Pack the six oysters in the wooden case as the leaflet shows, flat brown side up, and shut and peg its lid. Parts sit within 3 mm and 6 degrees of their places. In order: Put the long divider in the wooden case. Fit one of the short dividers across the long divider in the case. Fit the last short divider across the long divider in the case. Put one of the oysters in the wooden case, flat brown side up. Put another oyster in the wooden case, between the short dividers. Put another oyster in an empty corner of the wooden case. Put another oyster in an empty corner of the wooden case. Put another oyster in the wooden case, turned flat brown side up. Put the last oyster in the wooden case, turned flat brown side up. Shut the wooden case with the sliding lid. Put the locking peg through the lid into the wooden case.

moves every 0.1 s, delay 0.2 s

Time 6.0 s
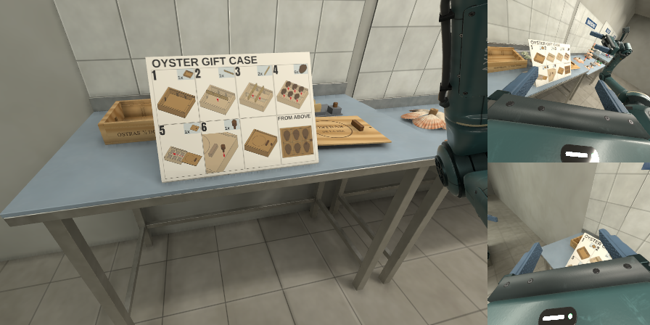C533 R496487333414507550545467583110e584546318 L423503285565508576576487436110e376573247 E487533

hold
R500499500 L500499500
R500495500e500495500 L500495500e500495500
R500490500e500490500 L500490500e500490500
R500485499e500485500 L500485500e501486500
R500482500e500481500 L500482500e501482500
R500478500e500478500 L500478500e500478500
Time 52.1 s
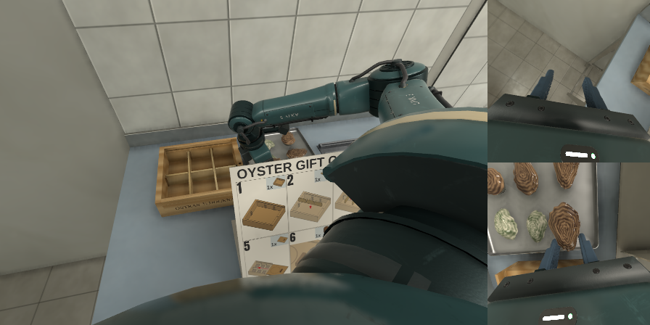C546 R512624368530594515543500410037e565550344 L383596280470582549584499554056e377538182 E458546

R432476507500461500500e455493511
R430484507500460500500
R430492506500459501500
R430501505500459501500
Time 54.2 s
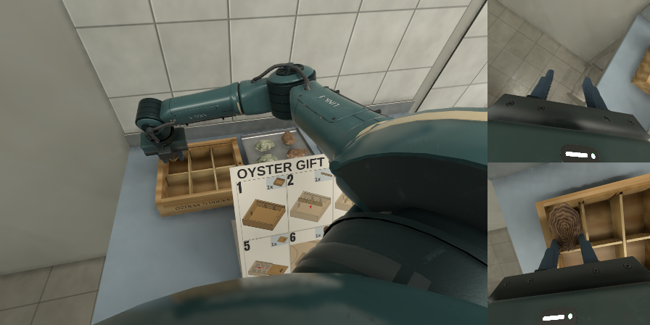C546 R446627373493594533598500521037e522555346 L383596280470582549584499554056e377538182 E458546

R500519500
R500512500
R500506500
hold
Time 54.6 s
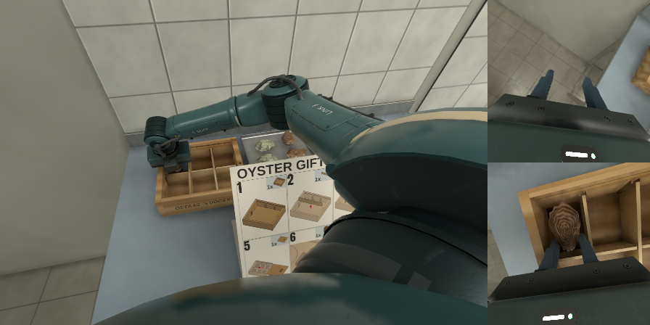C546 R446636373493594533598500522037e520559345 L383596280470582549584499554056e377538182 E458546

hold
R500500500
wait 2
R499503499
R499506498
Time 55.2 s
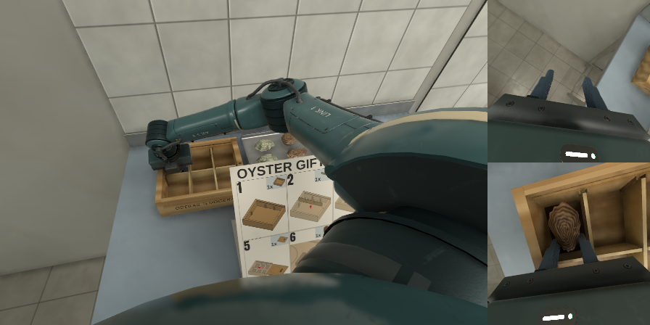C546 R446638373493594533598500522037e520559345 L383596280470582549584499554056e377538182 E458546

R500507499
R500505500
R500503500
R500502499500500500510
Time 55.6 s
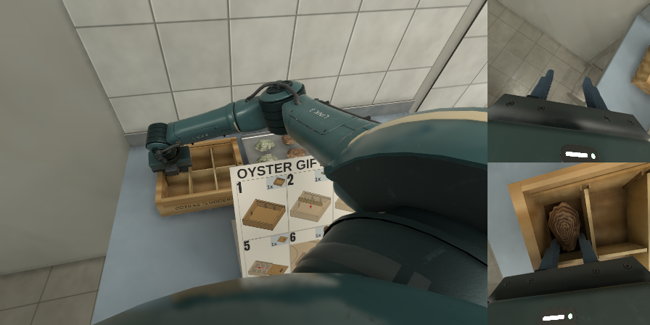C546 R446640373492594533598500522037e520560344 L383596280470582549584499554056e377538182 E458546

R500502499500500500504
hold
hold
R501499500
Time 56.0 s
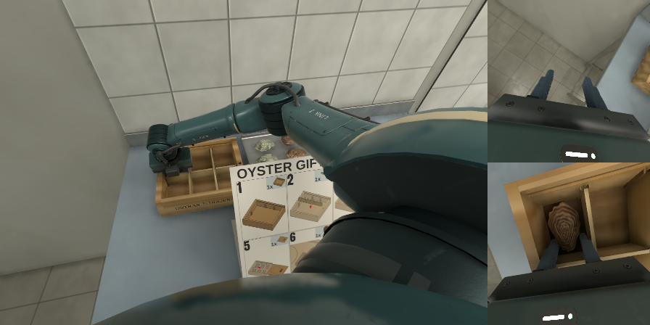C546 R446640373492594533598501522041e520561344 L383596280470582549584499554056e377538182 E458546

R501489497
R502475495
R503456496
R509446499500502500500
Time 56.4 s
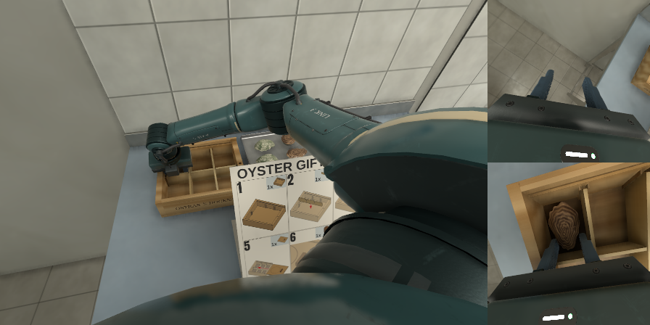C546 R447636372492594533598500522041e521558345 L383596280470582549584499554056e377538182 E458546

R530454502500514500500
R553473503500526500500
R566486504500533500500
R571491504500535500515e548492501
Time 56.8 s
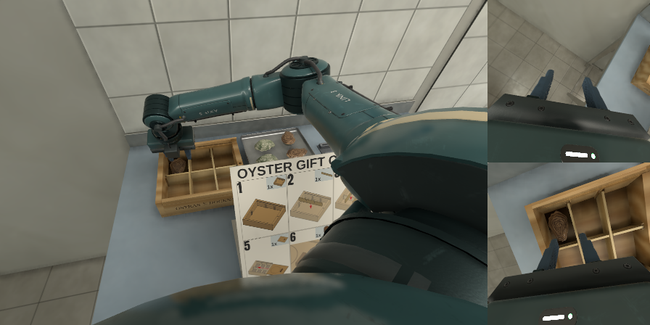C546 R458618372498594534600501504041e533550349 L383596280470582549584499554056e377538182 E458546

R572495503499535499500e547492498
R571498502499534499500
R571502501500534499500
R571504501500535499500
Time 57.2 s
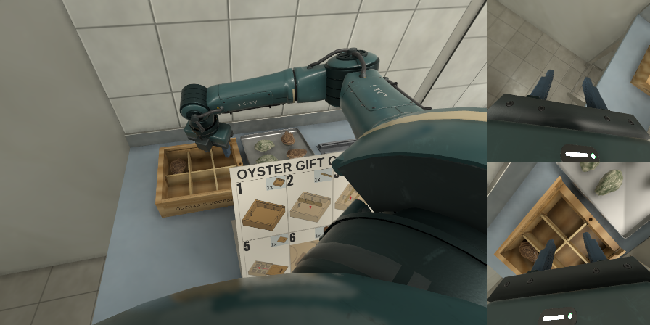C546 R488615373514594530590501456056e553548348 L383596280470582549584499554056e377539182 E458546

R570507501500535500500
R570510501500534500500
R569514501500533499500
R567515500500533499500
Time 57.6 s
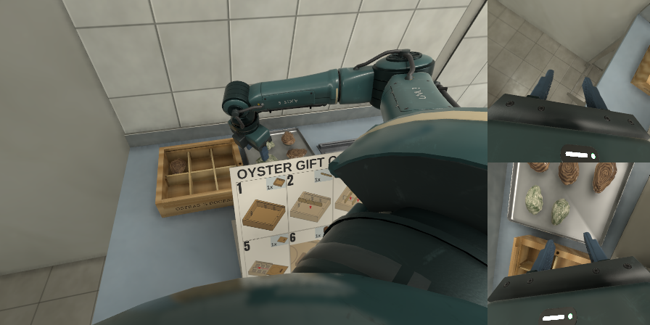C546 R517618374527594520557501418056e572547342 L383596280470582549584499554056e377539182 E458546

R557515500500528500500
R545513500500522500500
R529509500500514500500
R516505500500508499500
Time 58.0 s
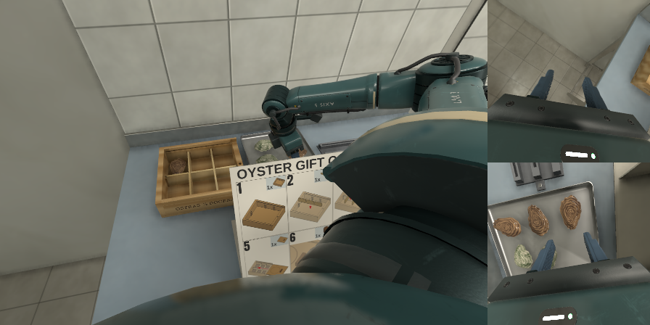C546 R541624374533594507520500402056e584545335 L383596280470582549584499554056e377538182 E458546

R507503500500504499500
hold
R501500500
hold
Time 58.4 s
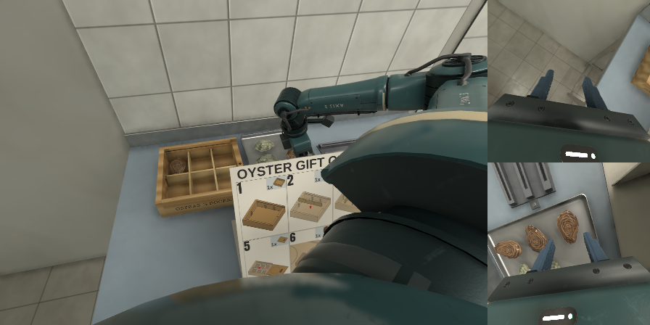C546 R546626374534594504511500401056e586545334 L383596280470582549584499554056e377538182 E458546

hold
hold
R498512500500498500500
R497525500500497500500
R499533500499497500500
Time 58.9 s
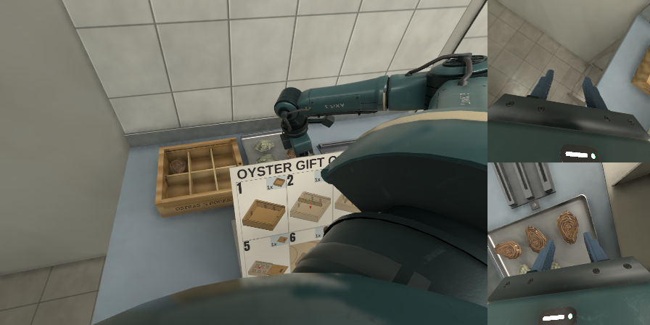C546 R546626374534594505512500401056e585545334 L383596280470582549584499554056e377538182 E458546

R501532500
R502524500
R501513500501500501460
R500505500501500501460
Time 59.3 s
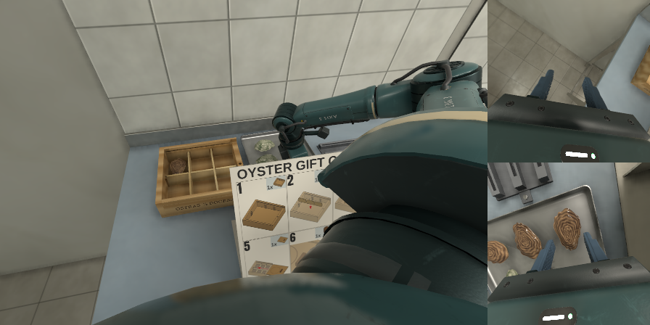C546 R546639374534594505515499401056e581549336 L383596280470582549584499554056e377538182 E458546

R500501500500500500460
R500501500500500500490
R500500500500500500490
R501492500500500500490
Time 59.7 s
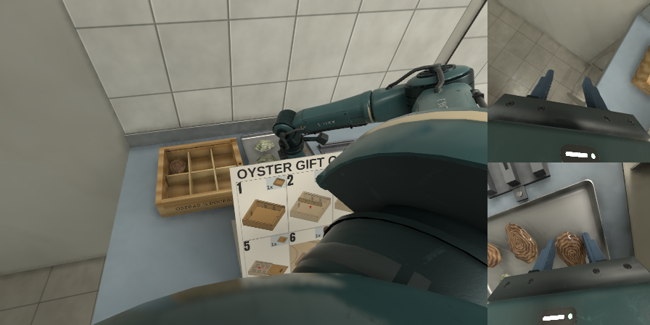C546 R546641374534594505515500401051e581549337 L383596280470582549584499554056e377539182 E458546

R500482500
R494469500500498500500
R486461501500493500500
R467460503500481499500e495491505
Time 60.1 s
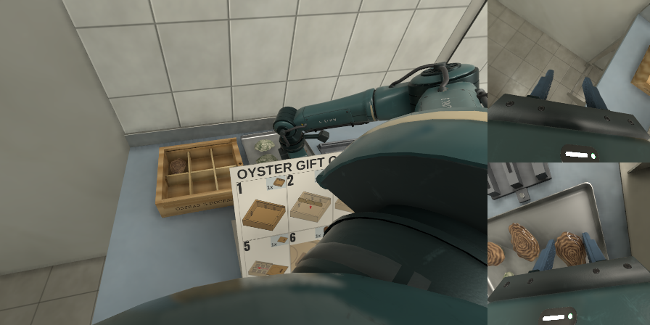C546 R546636374533594505515500401051e583547335 L383596280470582549584499554056e377538182 E458546

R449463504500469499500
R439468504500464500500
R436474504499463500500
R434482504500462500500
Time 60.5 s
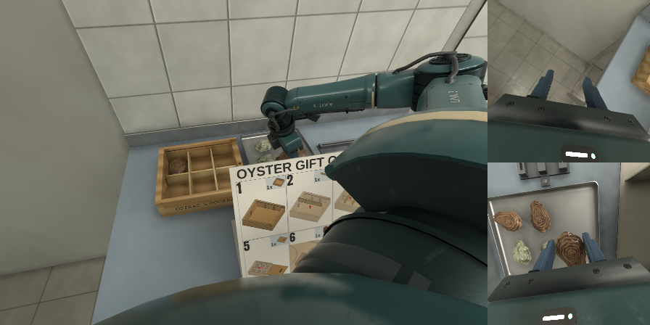C546 R530620375530594516546500411051e578545339 L383596280470582549584499554056e377538182 E458546

R433488503500462500500
R434494503500463501500e462500514
R433499503499462501500
R433506503500462500500
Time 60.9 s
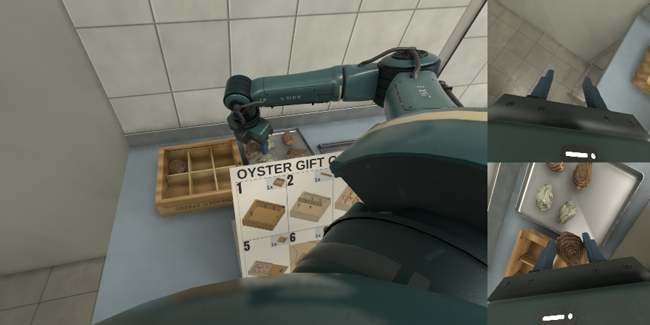C546 R502613376518594529585500448051e563546346 L383596280470582549584499554056e377538182 E458546

R435512502500463500500
R446514501500468501500
R460513501500476501500
R475510501500485501500
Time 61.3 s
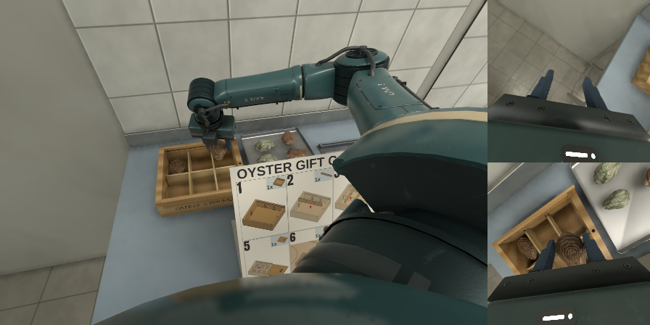C546 R475616377501594534600499500051e546549349 L383596280470582549584499554056e377538182 E458546

R486506500500492500500
R494503500500496500500
R497501500
hold
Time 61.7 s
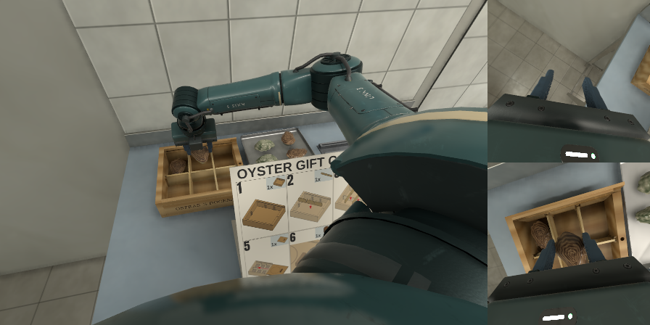C546 R465619377494594533598500519051e542550349 L383596280470582549584499554056e377538182 E458546

hold
hold
R514496499500508500500
R530492498500518500500
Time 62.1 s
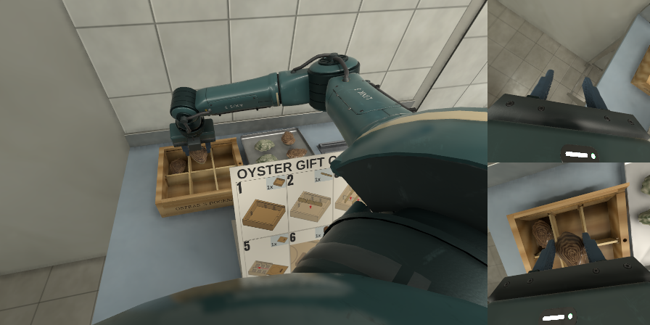C546 R464619378493594533598500520051e541550349 L383596280470582549584499554056e377538182 E458546

R549488498500529500500
R562487497500537500500e538490496
R568491496500541500500e541492493
R570496495500543500500e541495490
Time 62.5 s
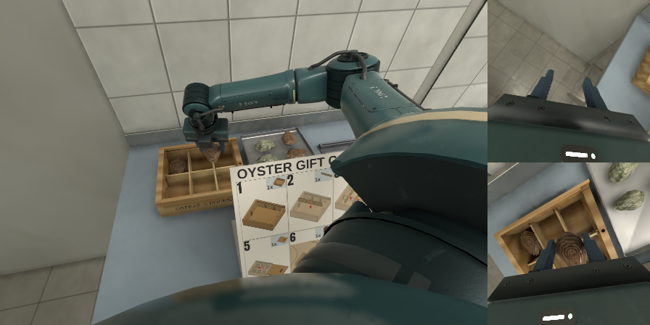C546 R483615377506594534598500483051e553548348 L383596280470582549584499554056e377538182 E458546

R570502494500543499500e540495488
R569507494499542499500
R569512493500543499500
R566517493500542500500
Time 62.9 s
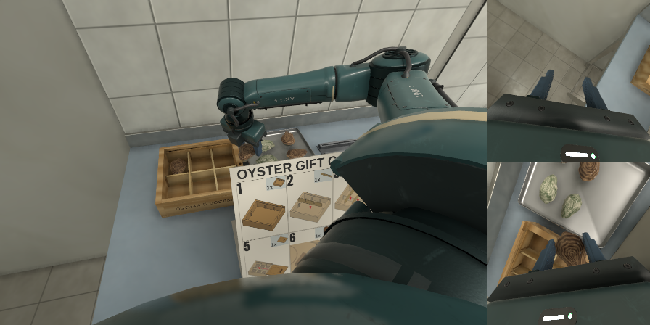C546 R512615375524594524570500429051e570546343 L383596280470582549584499554056e377538182 E458546

R558524494500537500500
R545528496500529500500
R527533497500517499500
R511536499
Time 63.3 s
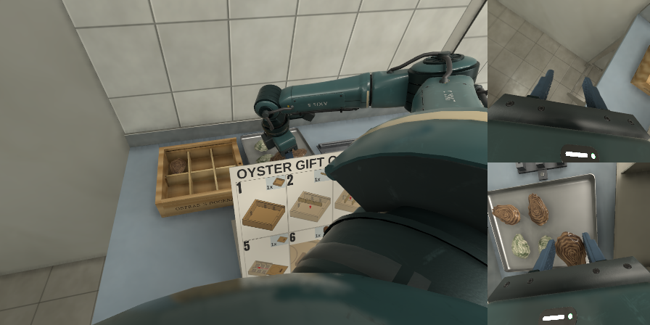C546 R536625372533594508524500403051e581546337 L383596280470582549584499554056e377538182 E458546

R502534500
R500528500
R500517500
R500508500
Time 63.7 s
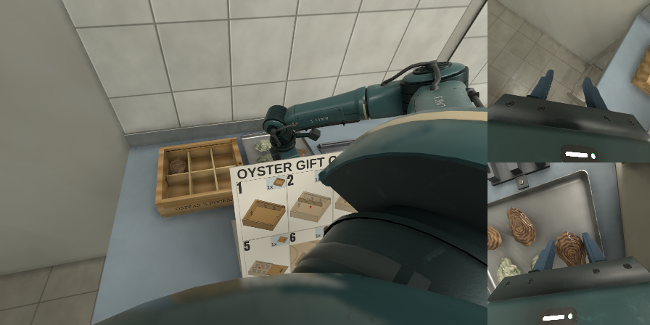C546 R539639372534594506518500402051e579550338 L383596280470582549584499554056e377538182 E458546

R500503500
R500502500500500500512
hold
hold
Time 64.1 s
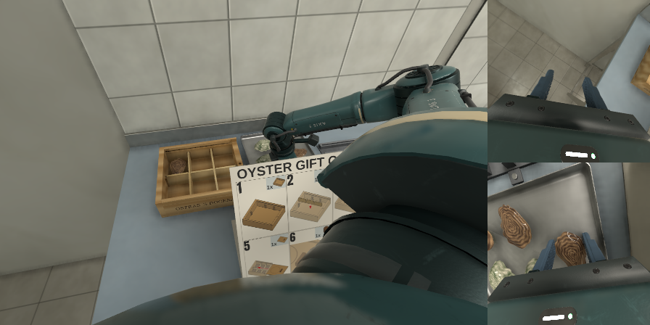C546 R539641372534594506518500402051e578551338 L383596280470582549584499554056e377538183 E458546

R500500500
R500498500
R500490500
R499480499
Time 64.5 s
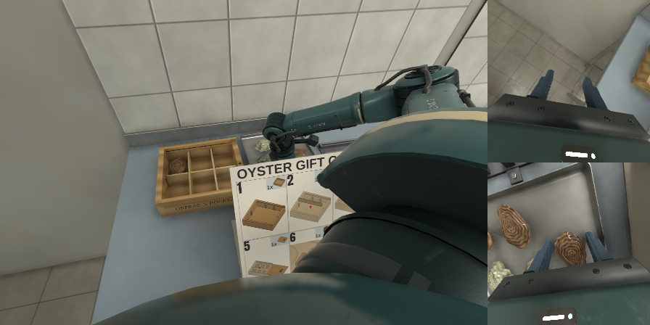C546 R539641372534594506519500402063e578551338 L383596280470582549584499554056e377538182 E458546

R493462497500495500500
R486449495500489500500
R482463493500485500500
R481488493500484500500
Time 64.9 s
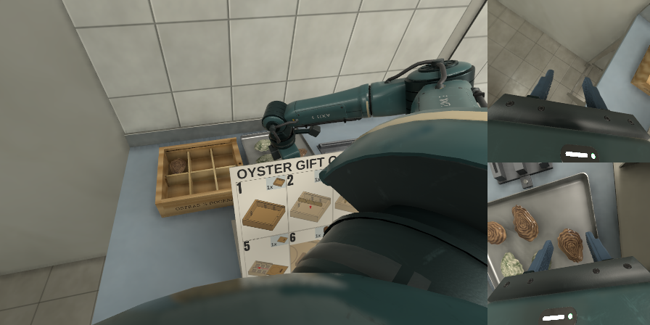C546 R536627371533594509526500403063e582547337 L383596280470582549584499554056e377538182 E458546

R484504495499487500500
R491510497499493500500
R496508498500497500500
R498504499500499500493e497499502
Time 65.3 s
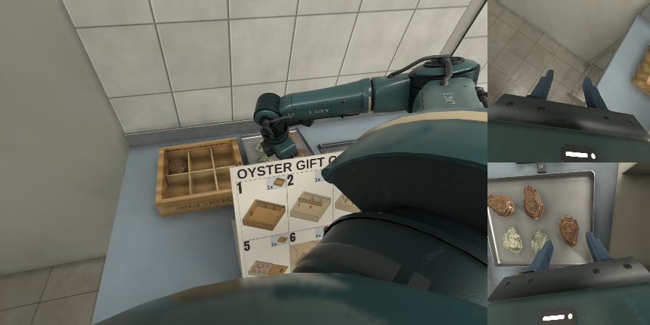C546 R530625368531594514543500410063e580547337 L383596280470582549584499554056e377538182 E458546

R499501500500499500500e497497502
hold
hold
hold
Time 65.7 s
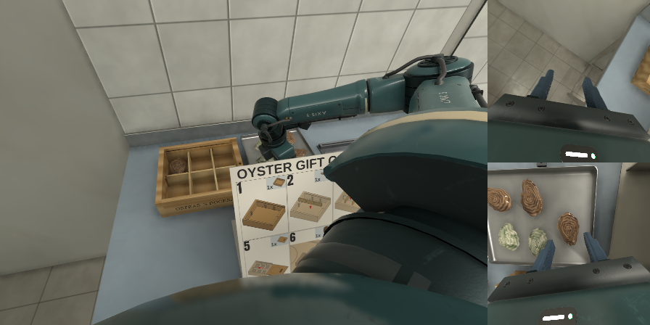C546 R530626368531594515544500410056e579547338 L383596280470582549584499554056e377538182 E458546

hold
R498512498
R495524497
R497532498
R499532500
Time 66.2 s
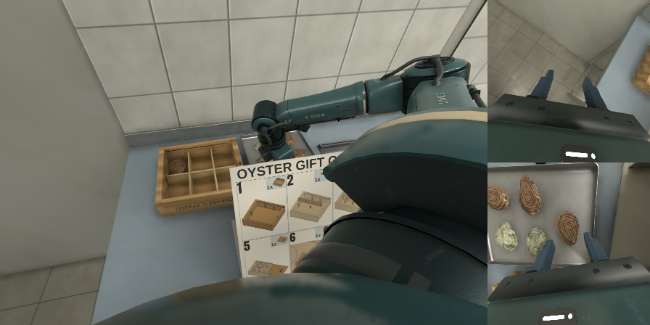C546 R529631368531594515544500410056e577548339 L383596280470582549584499554056e377538182 E458546

R501523501
R501512500501500500460
R501505500501500500460
R500502500500500500460
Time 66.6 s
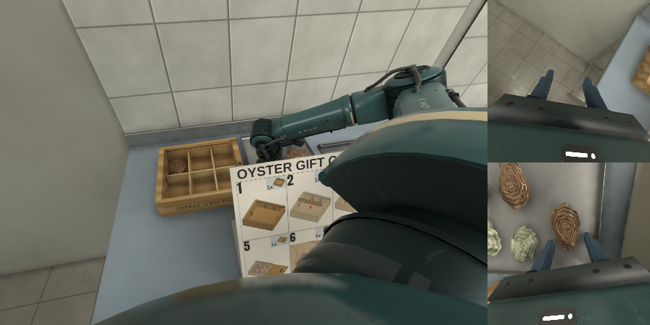C546 R529641368531594515544500410054e574552340 L383596280470582549584499554056e377538182 E458546

R500500500500500500460
R500500500500500500490
R500500500500500500490
R500498500500500500490
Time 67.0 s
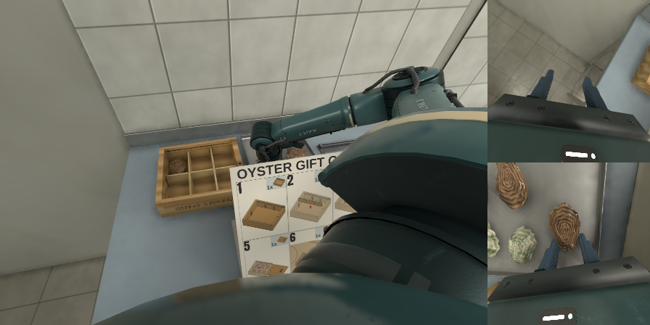C546 R529641368531594515544500410037e574552340 L383596280470582549584499554056e377538182 E458546

R500491500
R499481501
R494469501500498500500
R486460502500493500500
R469456505500482500500
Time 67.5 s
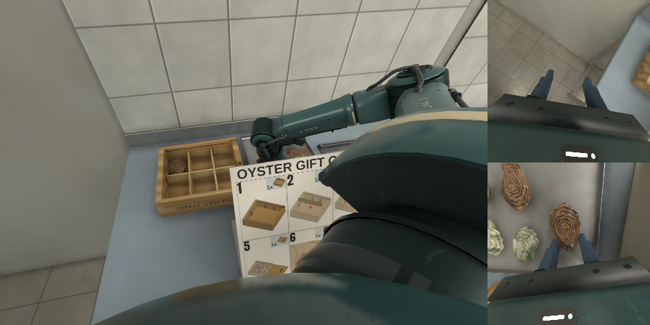C546 R528636368531594516544500410037e576550340 L383596280470582549584499554056e377538182 E458546

R452459508499470500500
R440466510499464500500e470493515
R438475510500463500500
R438484510501463500500
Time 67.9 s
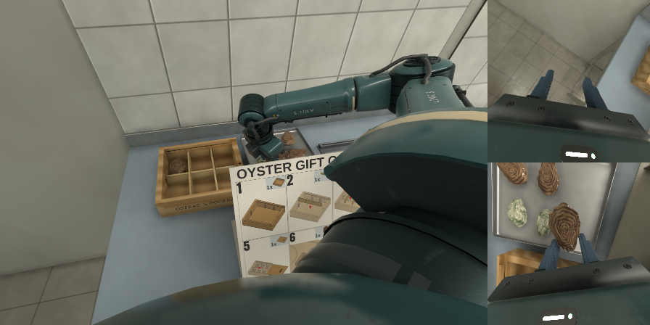C546 R513618370524594524570500429037e569547343 L383596280470582549584499554056e377539182 E458546

R437492510500462500500
R437502510500463500500
R439509509500464501500
R449514506500470501500
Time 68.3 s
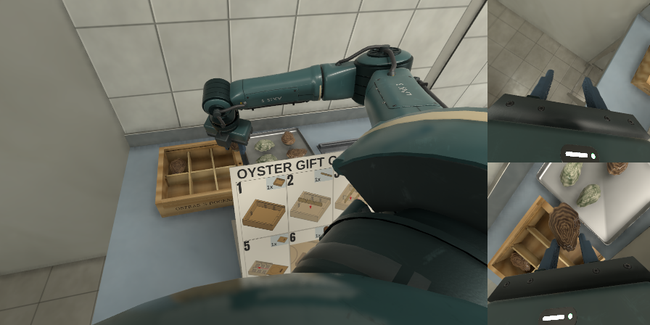C546 R487613375509594533597500475037e553547348 L383596280470582549584499554056e377538182 E458546

R462514504500477501500
R476512503500485500500
R487508502500492500500
R494504501500497501500
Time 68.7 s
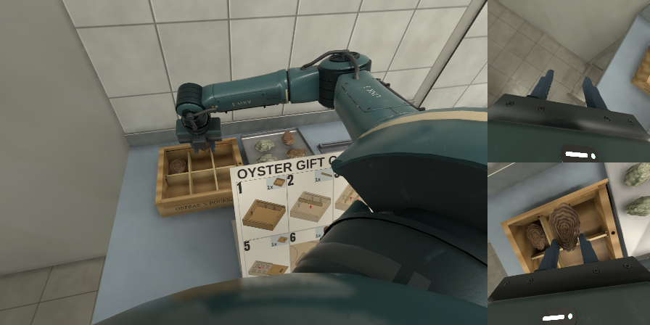C546 R467618377495594533599500515037e543550349 L383596280470582549584499554056e377538182 E458546

hold
R500500500
R500500500
hold
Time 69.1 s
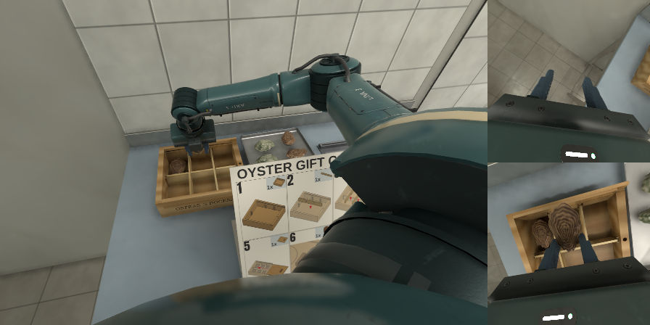C546 R465619377493594533598501519037e542550349 L383596280470582549584499554056e377538182 E458546

hold
R500507500501499500500
R500515499
R500524499500498499500e495506499
R500529499
R501528500
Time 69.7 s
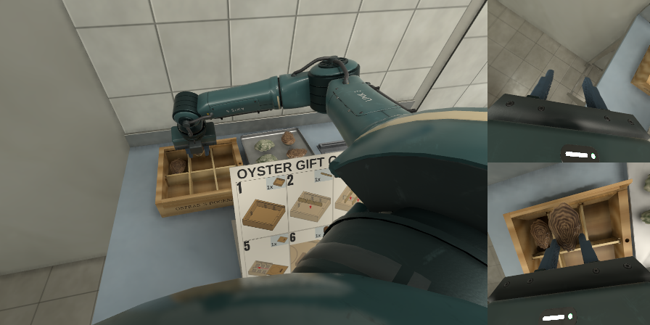C546 R465624377492594534598500521037e540552349 L383596280470582549584499554056e377538182 E458546

R501525500
R500518500
R500512500
R500506500
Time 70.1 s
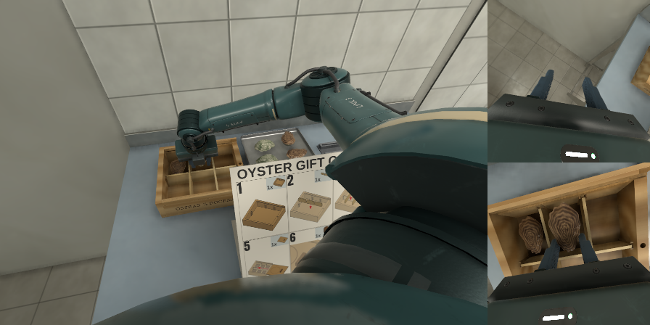C546 R465635377493594533598500522037e538557348 L383596280470582549584499554056e377538182 E458546

hold
hold
hold
R500504500
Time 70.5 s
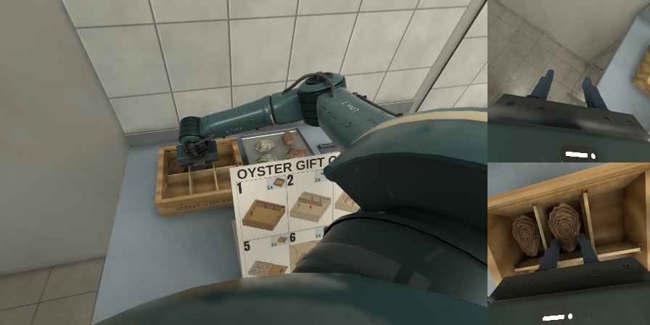C546 R465638377493594533598500522037e538558348 L383596280470582549584499554056e377538182 E458546

R501508500
R501508499
R500505500
hold
R500501500500500500510
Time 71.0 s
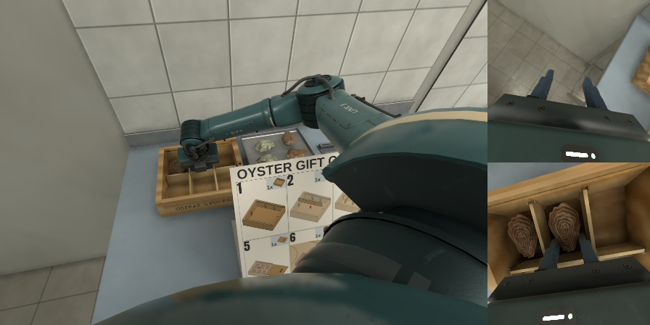C546 R465640377493594533598500522037e537559347 L383596280470582549584499554056e377538182 E458546

R500501500500500500504
R500499500
R501489497
R501475495
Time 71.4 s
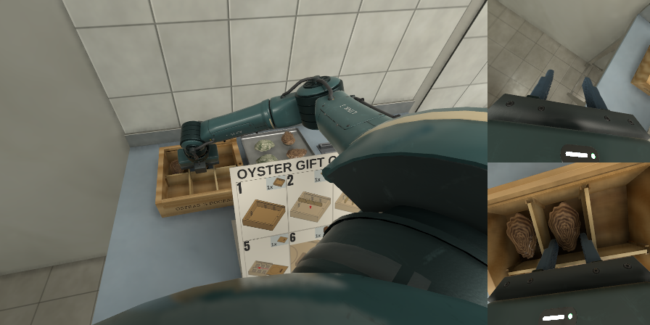C546 R465641377493594533598500522041e537559347 L383596280470582549584499554056e377538182 E458546

R503456497
R509446501500497499500
R528454507498483497500e536472502
R548472511496468494500
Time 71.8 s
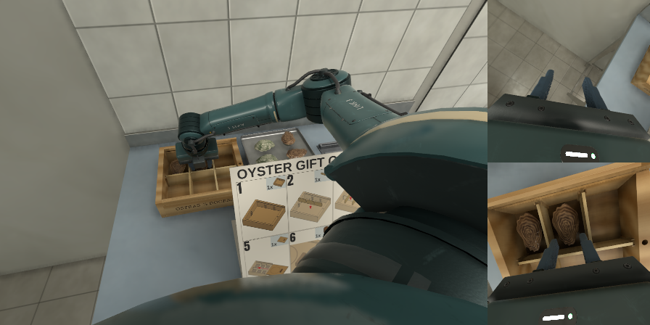C546 R466627376493594533598500522041e543552349 L383596280470582549584499554056e377538182 E458546

R561485515495460492500
R564492515495459491509
R564496516495459491500
R565500516495458492500
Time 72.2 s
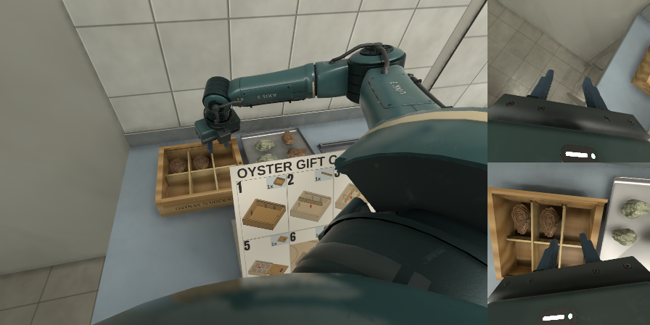C546 R486615381488596525578494562041e565544345 L383595280470582549584499554056e377538182 E458546

R565504516495458492500
R566509515496458491500
R567513516496458491500
R564515515495460492500
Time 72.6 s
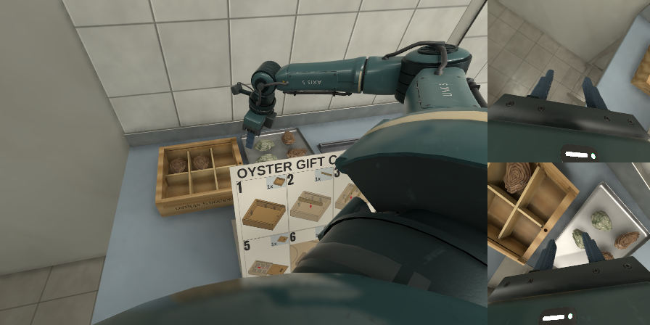C546 R514616387489599511528493596050e580543338 L383595280470582549584499554056e377538182 E458546

R557516513496465493500
R544514511497472494500
R529510507498481496500
R516506504499489498500
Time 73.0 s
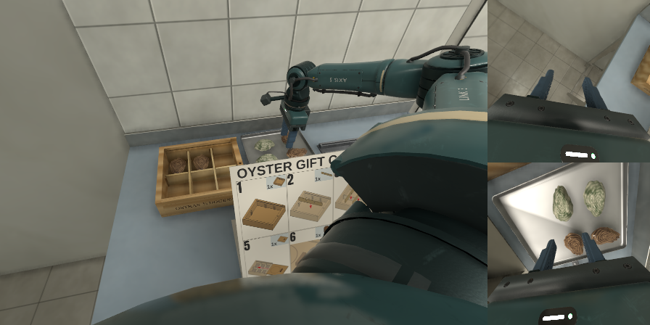C546 R539622393496600501475498597050e584543335 L383595280470582549584499554056e377538182 E458546

R508503502500495499500
R503501501500498499500
hold
hold
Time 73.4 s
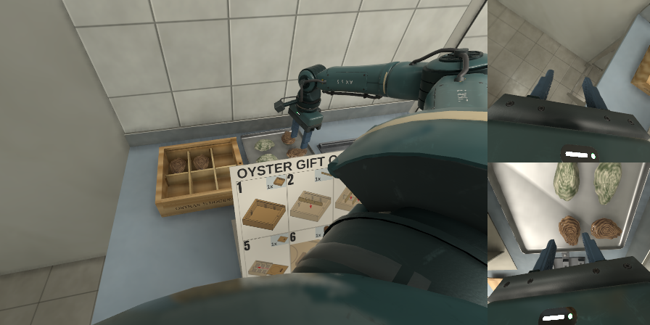C546 R545625395499600500461500592050e584544335 L383595280470582549584499554056e377538182 E458546

hold
R506506503500499500500
R512513507501498500500
R517521509e495502503
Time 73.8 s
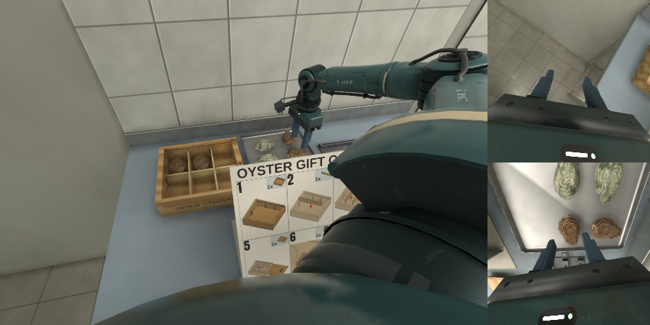C546 R546625395500600499461500592050e584544335 L383595280470582549584499554056e377538182 E458546

R517527509501498500500
R511527506
R504525502
R500516500
